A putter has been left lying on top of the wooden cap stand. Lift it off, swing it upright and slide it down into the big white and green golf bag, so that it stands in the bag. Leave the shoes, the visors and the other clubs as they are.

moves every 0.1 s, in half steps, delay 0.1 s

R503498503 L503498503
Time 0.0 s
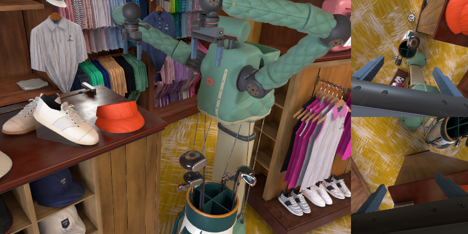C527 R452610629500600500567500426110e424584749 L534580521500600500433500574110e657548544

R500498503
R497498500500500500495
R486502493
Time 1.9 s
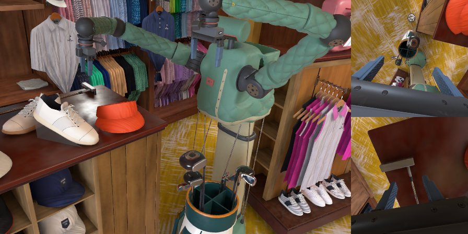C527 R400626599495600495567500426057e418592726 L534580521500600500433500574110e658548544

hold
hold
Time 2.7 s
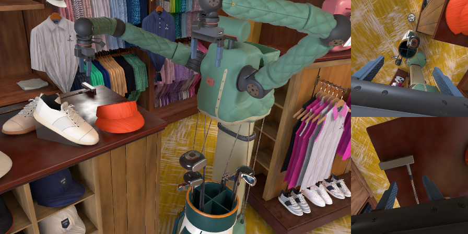C527 R400626598495600495567500426057e418592726 L534580521500600500433500574110e658548544

hold
hold
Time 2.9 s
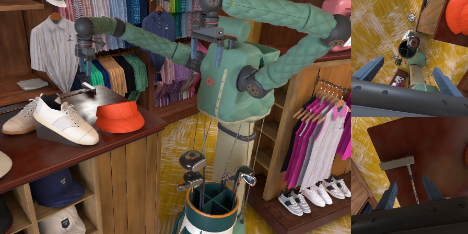C527 R400625599495600495567500426057e418592726 L534580521500600500433500574110e658548544

R500498503
R497500500
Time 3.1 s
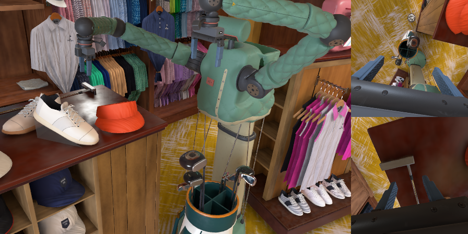C527 R400625599495600495567500426057e418592726 L534580521500600500433500574110e658548544

R492502494498500501500
R480508483497500505500
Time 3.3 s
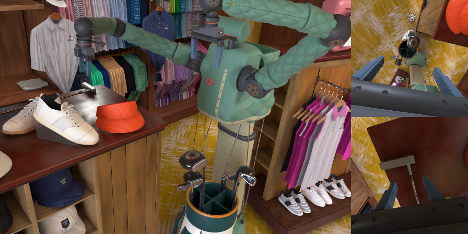C527 R399626598495600495567500426057e418593725 L534580521500600500433500574110e658548544

R466516471495500507500
R453522459494500508500
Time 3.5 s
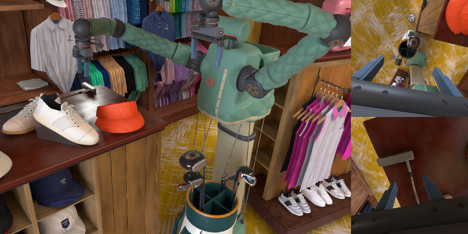C527 R395628594492599493568500426057e418594723 L534580521500600500433500574110e658548544

R441526448491500508500
R436530442491500511500e499522433
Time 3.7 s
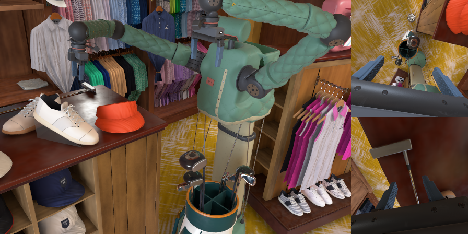C527 R389631589490599490567500426057e417596718 L534580521500600500433500574110e658548544

R434532443491500511497e502520433
R439532446491500511500e502524433
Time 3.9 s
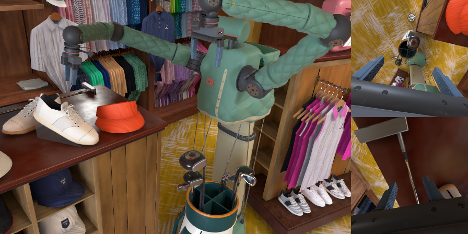C527 R383634584487598488567500426057e417597715 L534580521500600500433500574110e658548544

R443534451491500511492e500530435
R456538463494500508500e500530440
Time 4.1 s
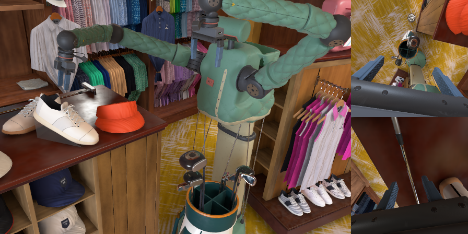C527 R377638577484598485568500426049e417598710 L534580521500600500433500574110e658548544

R468544474495500504492
R480544485497500503500
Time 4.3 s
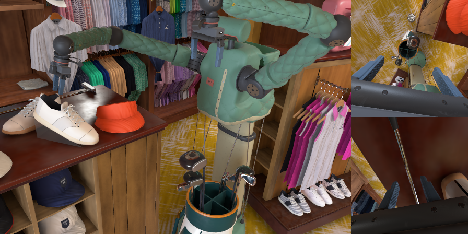C527 R372642573482597484567500426042e417600706 L534580521500600500433500574110e658548544

R488540492497500503494
R493530498
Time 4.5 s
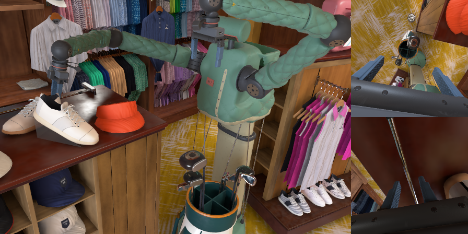C527 R370647572481597483568500426035e417603704 L534580521500600500433500574110e658548544

R496518501
R498510501
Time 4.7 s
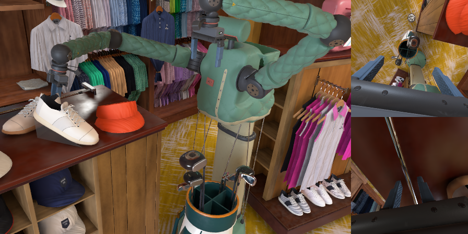C527 R370650571481596482568500426035e416605704 L534580521500600500433500574110e658548544

R500504503
hold
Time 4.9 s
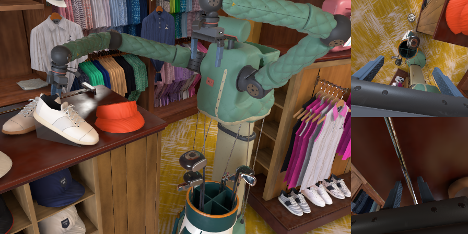C527 R369652571481596482567500426035e416606704 L534580521500600500433500574110e658548544

R501498504500500500465
hold
hold
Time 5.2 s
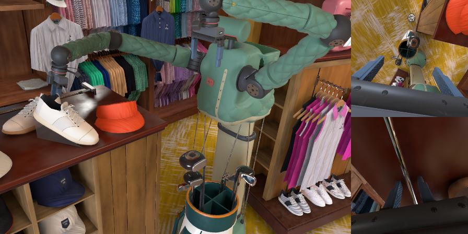C527 R369652571481596482567500426035e416606704 L534580521500600500433500574110e658548544

hold
hold
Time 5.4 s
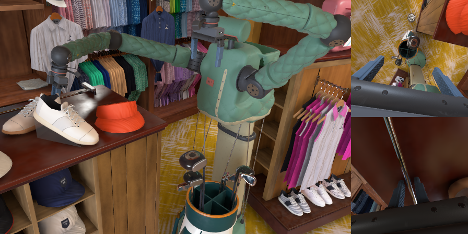C527 R369652571481597482568500426012e416606704 L534580521500600500433500574110e658548544

hold
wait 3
R501494504497500497500
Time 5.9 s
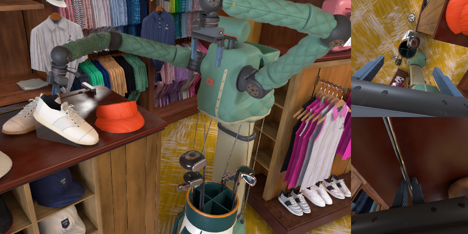C527 R369652571481597482568500426012e416606704 L534580521500600500433500574110e658548544

R501490504495500494500
R499482506487500487500
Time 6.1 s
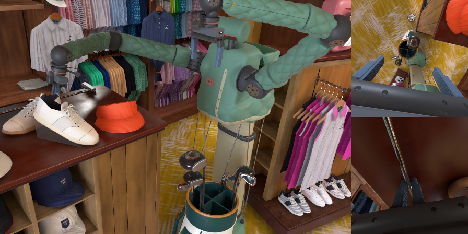C527 R369652571483597481568497426012e416607704 L534580521500600500433500574110e658548544

R499474506480500483500
R500466506475502479500
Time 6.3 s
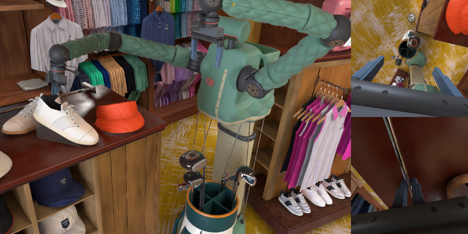C527 R369650571490596474567488427012e415609707 L534580521500600500433500574110e658548544

R499464508474502478500
R499460508472502476500
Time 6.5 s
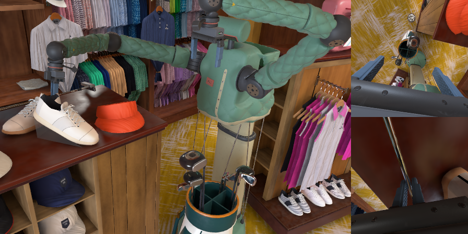C527 R369647571498594465565475428012e414611710 L534580521500600500433500574110e658548544

R498458510471502475500
R498460507472502476500
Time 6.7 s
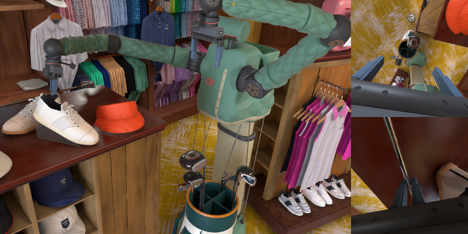C527 R369644571504591458563465431012e413613712 L534580521500600500433500574110e658548544

R496462508472502476500e493534501
R497460505472502476500e496532501
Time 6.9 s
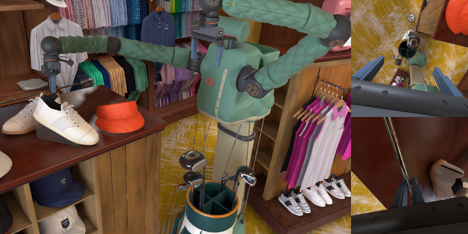C527 R369640572512585449559452435012e412616715 L534580522500600500433500574110e658548544

R498458507471502475500e496530501
R496452508471502475500e496534498
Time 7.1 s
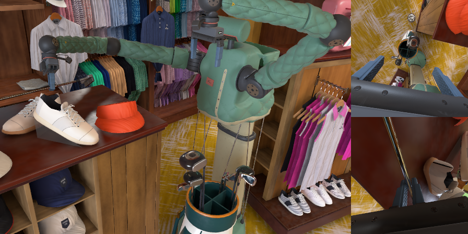C527 R368636572520578440554440440012e412619718 L534580521500600500433500574110e658548544

R496448508472502476500
R498442510474502478500
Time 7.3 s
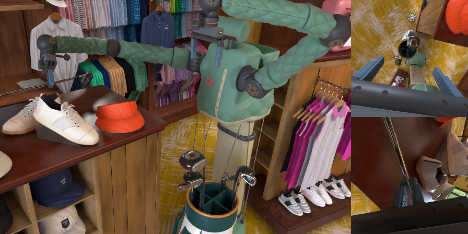C527 R367630573528567431545427448012e411624721 L534580522500600500433500574110e658548544

R499442508479500481500 L504498502
R499452506484500487500
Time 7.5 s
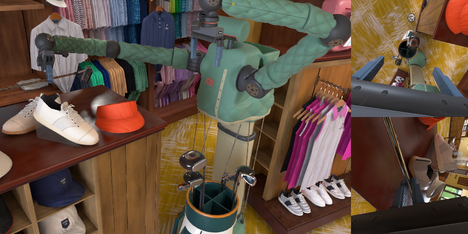C527 R367626574532560427541421453012e410625722 L534580522500600500433500574110e658548544

R501470502491502495500
R503484503496502498500
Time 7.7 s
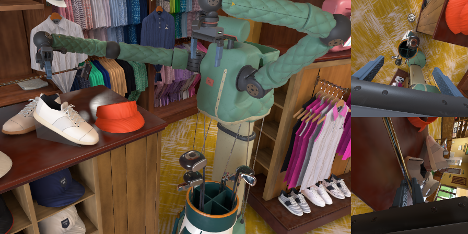C527 R366622574534555424537418457012e410626722 L534580522500600500433500574110e658548544

hold
hold
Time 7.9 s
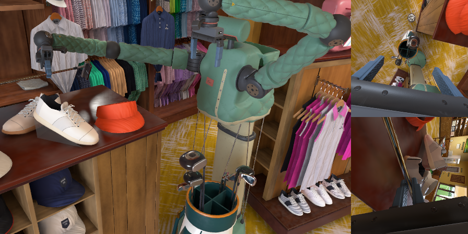C527 R366622574534555424536417457012e410626723 L534580522500600500433500574110e658548544

hold
R504494502498500501500
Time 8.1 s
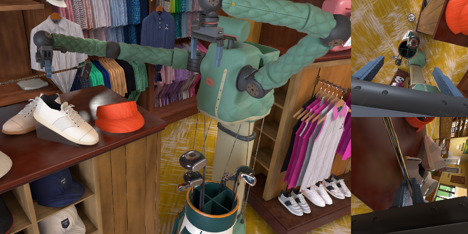C527 R366622574534555424537417457012e410626722 L534580521500600500433500574110e658548544

hold
R504492502
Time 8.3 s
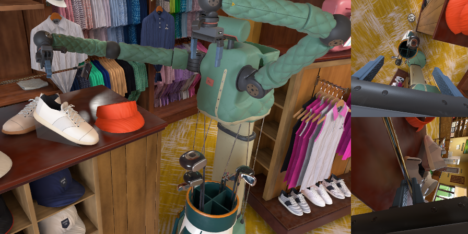C527 R366621574535554424537417458012e410626722 L534580522500600500433500574110e658548544

R506488501
R513476500498500501500
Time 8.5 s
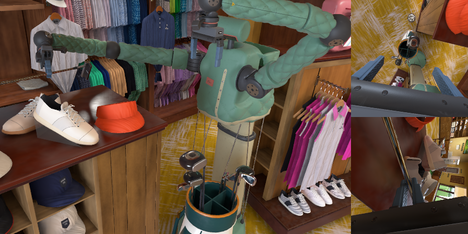C527 R367621574534554423537417458012e410626722 L534580522500600500433500574110e658548544

R523458494497500503500
R537440488
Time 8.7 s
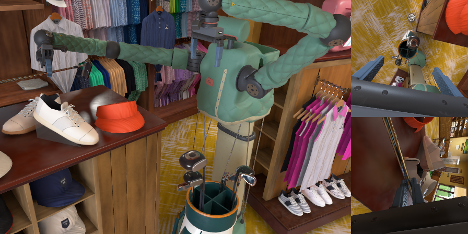C527 R368618573534554423537417458012e410625722 L533580522500600500433500574110e658548544

R549424480497498503500e508466462
R559420474497496503500
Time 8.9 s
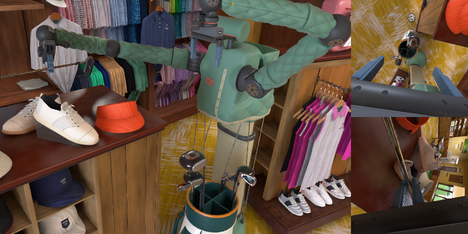C527 R372613572534554423537417458012e411623722 L533580522500600500433500574110e658548544

R565420466497496505500
R573426457498496504500
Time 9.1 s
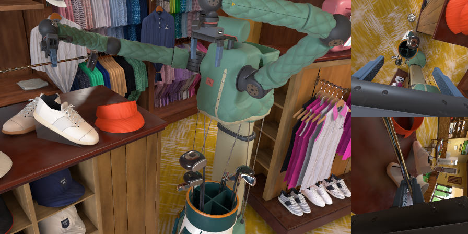C527 R380602567534554423539417459012e412617719 L534580522500600500433500574110e658548544

R578436450500494500500
R577448446499494498500e513472429
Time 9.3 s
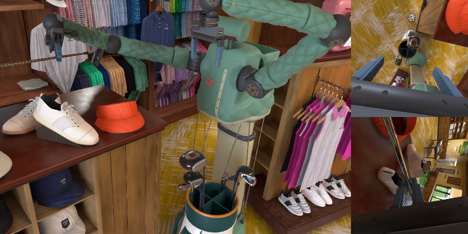C527 R388596562535554423539417460012e413613714 L534580522500600500433500574110e658548544

R581458438500494500500e518472428
R579466439500494500500
